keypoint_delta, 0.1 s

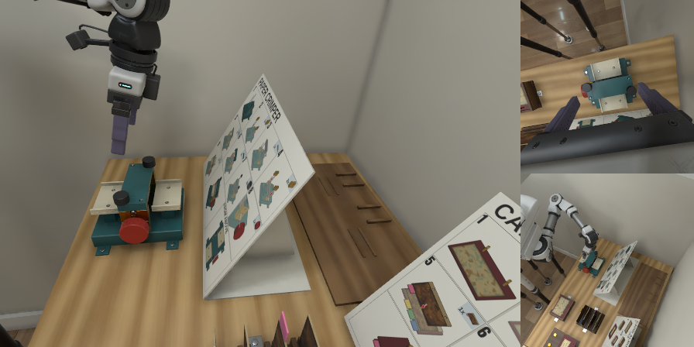R -226 265 491, -25 97 -5, -18 0 98, 104. Base. Camera 480, 4 57 82, 100 -7 0

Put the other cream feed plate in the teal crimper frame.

R518479504499500500499500500 B500500500
